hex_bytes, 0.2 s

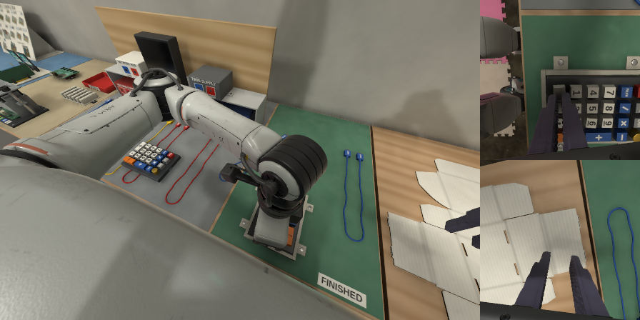R 443 331 80, 0 100 1, -71 0 70, 30. L 61 413 112, 0 100 1, 27 -1 96, 7. Base. Head 25 52. Camera 459, 0 79 62, 100 0 0

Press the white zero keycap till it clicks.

800800800800800800C3780180078C800800800EF0800800800800800
